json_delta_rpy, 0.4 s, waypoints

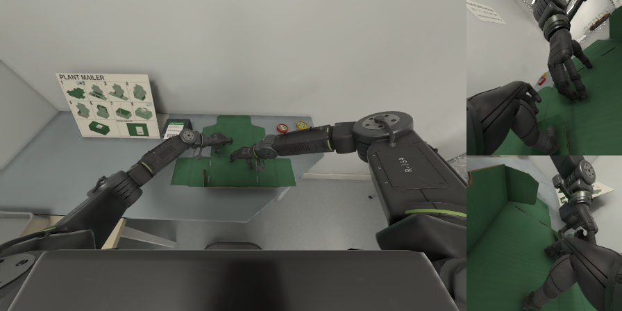R 494 -39 13, 2 2 -100, 40 91 3, 81, tips 13 -9 103, 18 89 104, 3 90 105, -11 90 102, -24 88 86. L 575 37 31, 15 -38 -91, -34 85 -41, 31, tips 13 -9 91, 13 -70 91, 5 -37 63, -8 -34 55, -18 -33 50. Base. Head 0 56. Camera 121 -1 637, 56 0 -83, 0 -100 0

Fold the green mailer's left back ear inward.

{"right": {"position": {"x": -1.9, "y": -1.6, "z": -10.8}, "rotation": {"roll": -1.2, "pitch": 0.9, "yaw": -0.2}, "grip": 0.88, "thumb": {"thumb_x": 1.8, "thumb_y": 2.8, "thumb_z": 0.9}, "middle": {"middle_x": -1.0, "middle_y": -6.1, "middle_z": 2.3}}, "left": {"position": {"x": -11.4, "y": 71.1, "z": 46.0}, "rotation": {"roll": -6.2, "pitch": -2.1, "yaw": 1.8}, "grip": 0.40, "thumb": {"thumb_x": 0.1, "thumb_y": 0.5, "thumb_z": -0.5}, "index": {"index_x": -0.1, "index_y": -0.1, "index_z": 0.0}, "middle": {"middle_x": 0.0, "middle_y": -0.2, "middle_z": -0.3}, "ring": {"ring_x": 0.0, "ring_y": 0.0, "ring_z": 0.4}, "little": {"little_x": 0.2, "little_y": 0.0, "little_z": 0.0}}, "base": {"forward": 0.0, "left": -0.1, "turn_left": 0.0}}
